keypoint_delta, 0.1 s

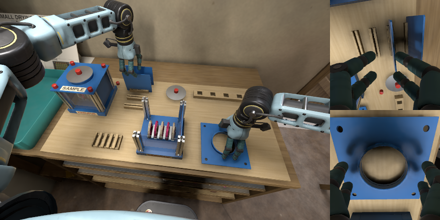R 236 524 240, 0 100 -1, -11 -1 -99, 112, tips 19 -64 131, 19 64 131, -19 64 131, -19 -64 131. L -137 420 513, 2 100 4, 27 -5 96, 28, tips 19 22 131, 19 -22 131, -19 -22 131, -19 22 131. Base. Head 7 54. Camera 1456, 0 81 59, 100 0 0

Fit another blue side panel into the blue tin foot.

R500500500i500501500m500500500r500500500 L481508521489499511503501499t500500500i500500500m500500500r500500500 B500500500
